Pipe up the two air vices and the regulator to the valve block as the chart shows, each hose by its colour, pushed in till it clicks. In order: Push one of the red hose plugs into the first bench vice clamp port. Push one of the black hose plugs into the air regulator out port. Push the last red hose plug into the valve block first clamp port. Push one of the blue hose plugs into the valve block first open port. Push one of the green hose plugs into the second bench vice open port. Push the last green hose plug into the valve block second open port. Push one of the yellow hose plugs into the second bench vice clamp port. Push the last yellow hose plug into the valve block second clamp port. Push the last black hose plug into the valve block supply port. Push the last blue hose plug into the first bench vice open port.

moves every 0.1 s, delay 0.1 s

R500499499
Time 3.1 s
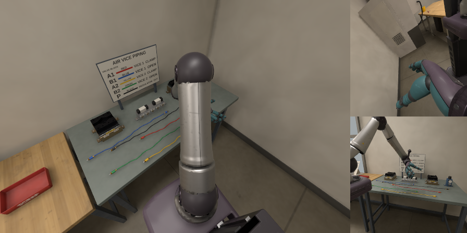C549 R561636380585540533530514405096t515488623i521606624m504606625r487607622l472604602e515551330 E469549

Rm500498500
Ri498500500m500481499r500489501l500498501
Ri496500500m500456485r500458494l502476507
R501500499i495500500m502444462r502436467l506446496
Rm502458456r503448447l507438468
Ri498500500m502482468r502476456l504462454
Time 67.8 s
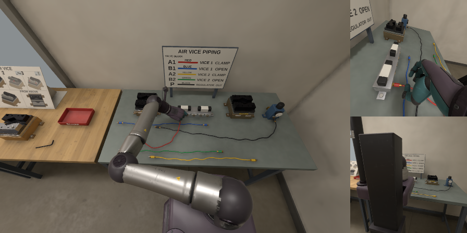C554 R511683383511592537596500472011t517528606i518565608m506544574r490540566l479539560e459625284 E502554

R520499498 B500514500
R519499498 B500513500
R518499498 B500512500
R517499498 B500512500
R516499498 B500511500
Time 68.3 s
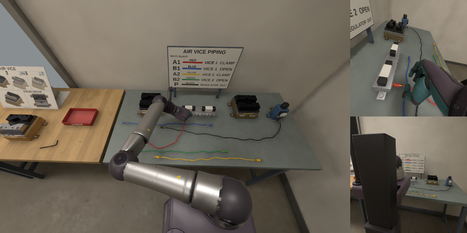C554 R519682383511592537596500472011t517528606i518565608m506544574r490540566l479539560e459623285 E502554

R514500498 B500510499
R514500498 B500509499
R513499499 B500508500
R511499499 B500507500
R509499499 B500506500
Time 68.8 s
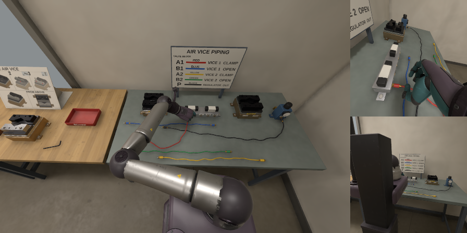C554 R524683383511592537596500472011t517528606i518565608m506544574r490540566l479539560e460623287 E502554

R508499499 B500506500
R507499499 B500504500
R506499498 B500503500
hold
B500501500
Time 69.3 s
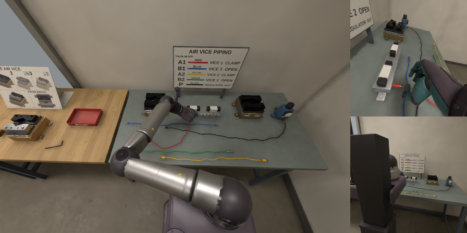C554 R527682382511592537596500472011t517528606i518565608m506544574r490540566l479539560e460622288 E502554

R502500499
Re500505499
hold
R501499499
hold
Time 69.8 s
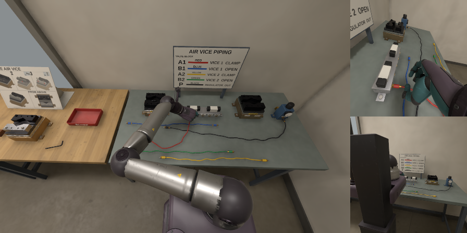C554 R527683382511592537596500472011t517528606i518565608m506544574r490540566l479539560e460623287 E502554

hold
R504500499500503500500
R507500498500506500500
R511500498500511500500
R514500497500514500500
R518501497500518500500
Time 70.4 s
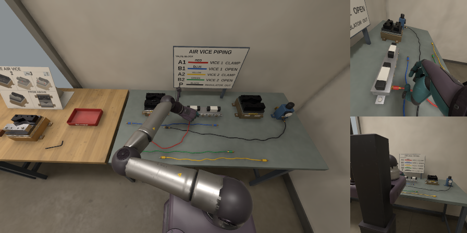C554 R529683382514592536594500465011t517528606i518565608m506544574r490540566l479539560e461624290 E502554

R521502497500521500500
R523502497500523500500
R524502496500524500500
R525502496500525500500e518505532
R525503496500525501500e519505531
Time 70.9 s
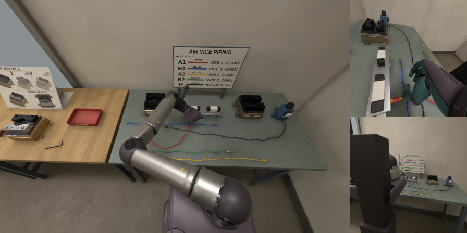C554 R537684381524592531579500439011t517528606i518565608m506544574r490540566l479539560e466625301 E502554

R526503497500525500500
R526503497500525500500
R526503497500526500500
R526504496500526500500
R526505497500525501500
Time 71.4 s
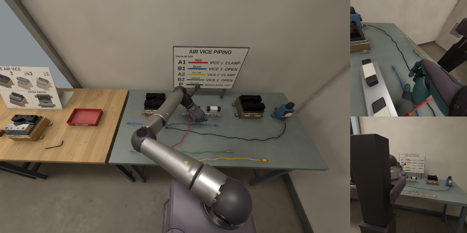C554 R548685379533592521553500415011t517528606i518565608m506544574r490540566l479539560e476626314 E502554

R526505497500525501500
R525506497500525500500e531504529
R525506496500524500500
R523508497500522500500
R521508497501520500500
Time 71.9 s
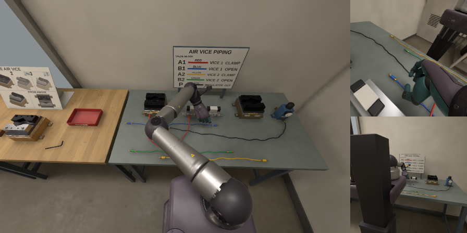C554 R557688378538592508521500402011t517528606i518565608m506544574r490540566l479539560e488627326 E502554

R517511498501517500500
R514512497500513500500
R510509498500508501500
hold
hold
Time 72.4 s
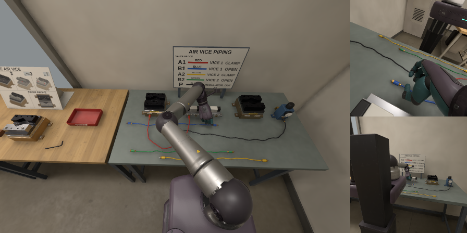C554 R563692377539592500502500400011t517528606i518565608m506544574r490540566l479539560e495628331 E502554

R501500499500501500500
hold
hold
hold
R506506499
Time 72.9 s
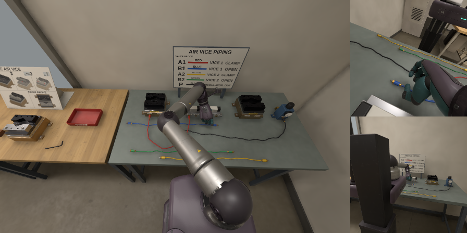C554 R563692377539592500500500400011t517528606i518565608m506544574r490540566l479539560e496628331 E502554

R512513499501501500500
R517520498500502500500
R519523498500503500500
R518524498e517516507
R515523499
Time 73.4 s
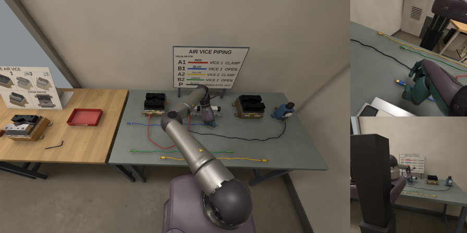C554 R568698377539592499498500400011t517528606i518565608m506544574r490540566l479539560e499631333 E502554

R512522498501501500500
R509519499
R506516499
R504513499
hold
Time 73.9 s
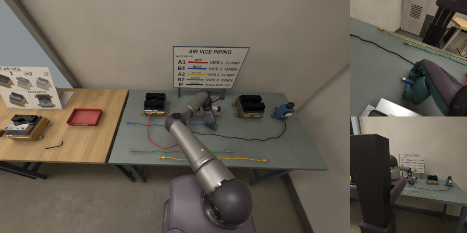C554 R572707377539592499497500400011t517528606i518565608m506544574r490540566l479539560e504636334 E502554

R501504499
hold
hold
Rt500505500i500495500
hold
hold
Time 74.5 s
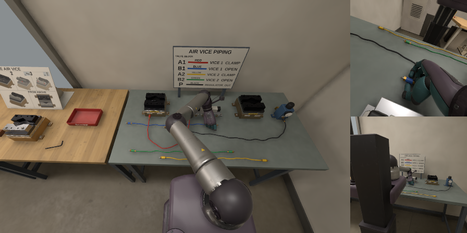C554 R572708377539592499497501400008t517530606i518563608m506544574r490540566l479539560e504636335 E502554

Ri500495500
hold
Rt500498501i501496501
R501501499t501504498i501495498m500500499r500500499l500501499
Rt501511494i502490494m500500497r500500497l501500497
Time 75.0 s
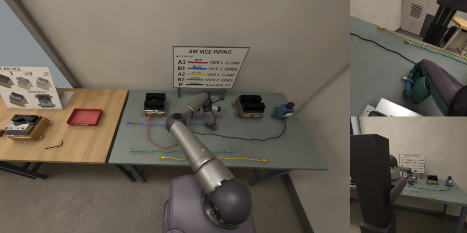C554 R572708377539592499497500400004t518532606i519558608m506544574r490540566l479539560e504636335 E502554

Rt502517490i503486490
Rt502515491m500500497r500500497l501501497
R500496498t501517492i503484492m500500497r500500497l501500497
R500488498500498500500m500500497
R499479496500494500500t501512494i503488494m500500497r500500497l500500498
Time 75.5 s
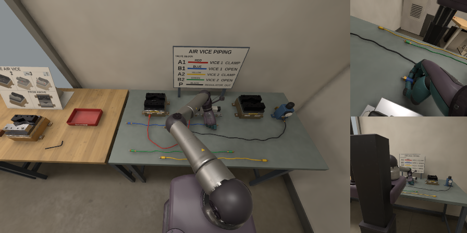C554 R572707376539592499498500400001t518535606i519557607m506544569r490540561l479539555e504636334 E502554

R497472493500490500500t501508496i501492496m500500497r500500497l500500498e476491489
R494469489500486500500t501507496i501493496m500500497l500500498e467491482
R491470485500482500500m500500497r500501498l500501498
R489471482500478500500m500500497
R487475480500476500500t501508496i502492495m500501498
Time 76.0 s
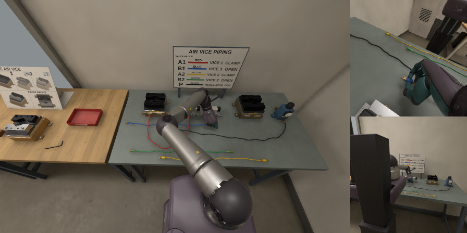C554 R569696373538592507517501402001t518534606i518558608m506544564r490540558l479540552e490632327 E502554

R486478479499475500500t501507497i501493496m500501498r499501499l500501499
R485481480499475500500t501509496i502491495e458496459
R484483483500474499500t501507496i501493496l500501499
R484486486500474499500r500501499
R482488490500474499500
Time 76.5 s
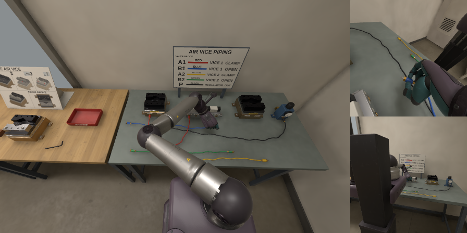C554 R563689367533592520551501414002t518534606i518558607m506545562r490541557l478542551e474629312 E502554

R482491494500474500500t501507497r500502499
R480493498500474500500
R479495502500474500500e480496466
R477498506500474500500e483499468
R477500509500474500500
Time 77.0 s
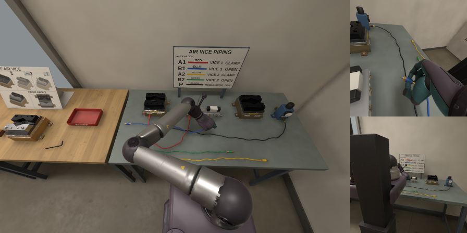C554 R555686367525592530576500435002t518534606i518558607m506545562r490543556l478542551e466627300 E502554

R477502511500474500500
R477505513500474500500
R478509514500474499500
R479515515500475500500
R482520514500476500500e496504488
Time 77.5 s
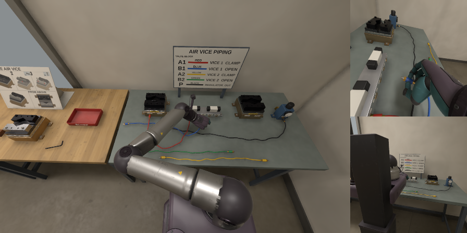C554 R545689373512592537595500469002t518534606i518558607m506545562r490543556l478542551e461625289 E502554

R486526514501478500500t501509496i502491495
R490529512501481500500t501511495i502489494
R494531510501485500500t501513494i502488493
R497526506500489500500t501514492i503486492
R499516503t502516491i503485490
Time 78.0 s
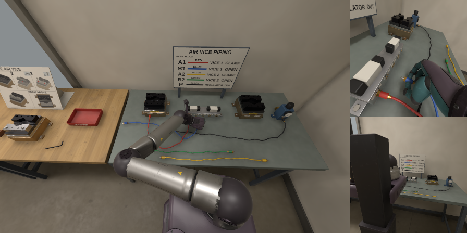C554 R540700378503592539600500494001t518535606i518557607m506545562r490543556l478542551e461628289 E502554

Rt502517491i503484490
Rt502513493i503488493
R501500499t501508496i501492495r500501499l500501499
Rt501507497i501493497
hold
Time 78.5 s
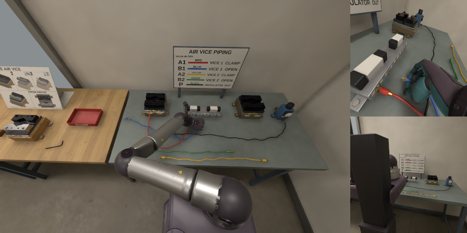C554 R540702378502592539600500496002t518535606i518557607m506545562r490544555l478542550e461628289 E502554

Rl500499501
hold
R501500501
R502500507498501501500
R502501514496502501500
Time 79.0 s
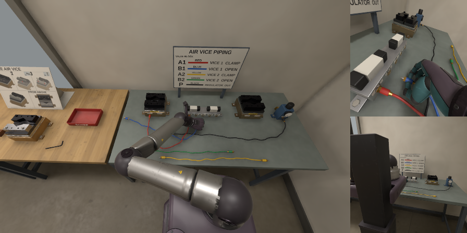C554 R540702379502592538600500496002t518534606i518558608m506545562r490544555l478542551e461629290 E502554

R502501519
R502500521497501500500
R502499518
R501499515
R501499512500501500500e505507508
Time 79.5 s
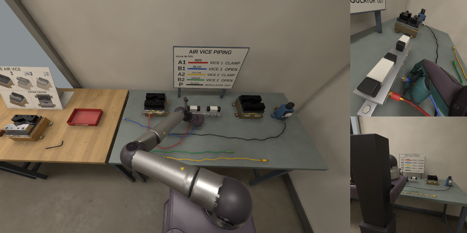C554 R540703386502594535600500494002t518534606i518558608m506545562r490544555l478542551e465629297 E502554

R501499509501502500500
R501499505
Ri502492495r500499501
Rt502509495i502490494
Rt502511494i502489493
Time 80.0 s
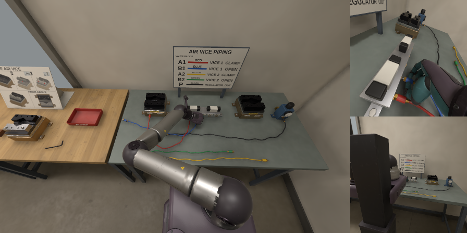C554 R540703389503594535600500492002t517535606i519557607m506545562r490543556l478541551e466631298 E502554

Rt502513493i502487492
Rt502515492i503486491
Rt503517491i503484490
hold
hold
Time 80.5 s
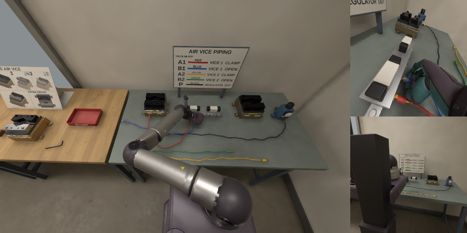C554 R540703389503594535600500492001t517535606i519557607m506545562r490543556l478541551e466631298 E502554

hold
R500499502500500500500t504519488i504482487
R500499504500501500500t505523485i505479484
R500499507501502500500i505478484
R500499509502503500500t505524484i506477483
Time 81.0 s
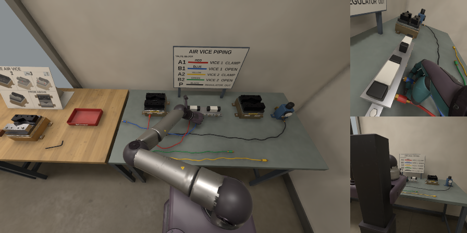C554 R540703389503594535600500491001t517535605i518557607m506545562r490543556l478541551e466632299 E502554

R499499510504507500500
R498499511505509500500
R499500510506503500500
R501500510506495500500
R502499508500489500500
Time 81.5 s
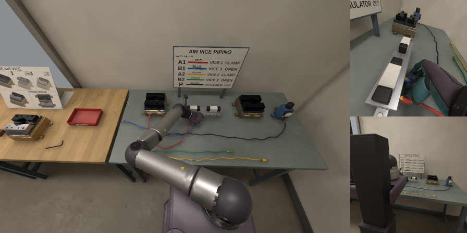C554 R540703392506591540599500485000t515536605i518558607m506545562r490543556l478541551e466634299 E502554

R502497508494488500500
R501496509489495501500
R500495509489503501500e509496517
R498496509495508500500
R498498508502509500500
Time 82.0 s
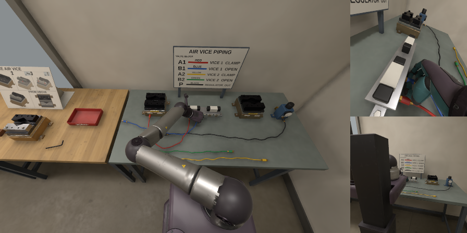C554 R540703392503595530599500489000t515536605i518558608m506545562r490543556l478541551e468631303 E502554

R499498505505504500500
R500499502504497500500
R500499500502494500500
R501499498
R500499498500497500500
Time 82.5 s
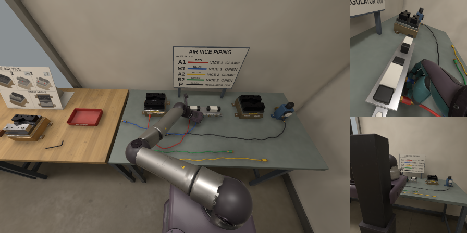C554 R540703391504594535599500489000t515536605i518558608m506545562r490543556l478541551e467632300 E502554

hold
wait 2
Rt503519488i504481488
Rt501507497i501493497
Rt500499500i500501500
Rt501497500i500503500
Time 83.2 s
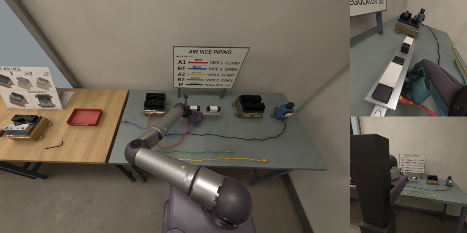C554 R540703391503594535599500490002t516535606i518559608m506545562r490543556l478541551e467632300 E502554

hold
hold
Rt500498500
Rt500497501
R500498499
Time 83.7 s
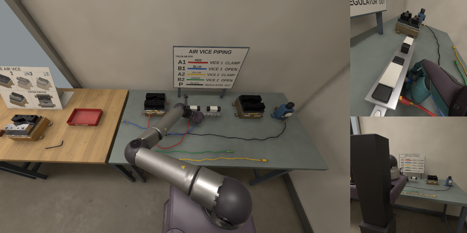C554 R540703391503594534600500490004t516534605i518561608m506545562r490543556l478541551e467632300 E502554

R500491498502501500500
R500481496503503499500t501497501
R500470491504508499500
R501462486503512499500t501500500i500501500m500499502r500499502l500500501e493491489
R503462479503517500500m500499506r500498504l501498503
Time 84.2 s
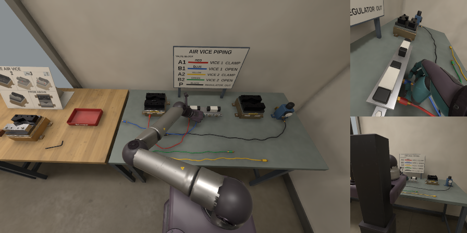C554 R540695389506593537599500484007t517531606i518561608m506545563r490543556l478541551e465629297 E502554

R507465472502520500500m500500507r500499503l501498505
R512474466501523500500m500500506r500499506l501499503
R517482463500525500500m500500506r500499505
R522489461500526500500r500499505l500500502e500501500
R525493460499526500500m500500503r500500502e501503502
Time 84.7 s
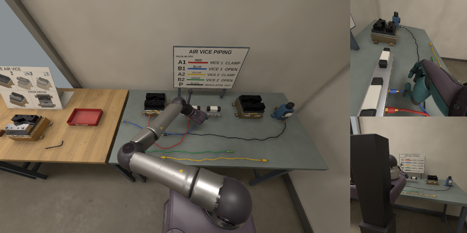C554 R545685376518592535589500454006t517532606i518562608m507544573r490540564l478540556e463626294 E502554

R527496459499526500500r500500502
R528498459499526500500l501500502
R529500459500526500500m500500501
R529501458500526500500
R530501458500526500500l500500501e508502515
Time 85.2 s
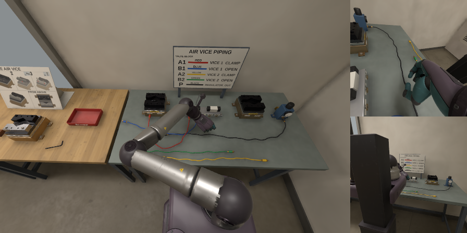C554 R556684360529592527567500426006t517532606i518562608m507544574r490540566l479539559e465627298 E502554

R531502458500526500500e510505517
R531503459500526500500
R530504459499526500500
R530505459499526500500
R530507460500525500500
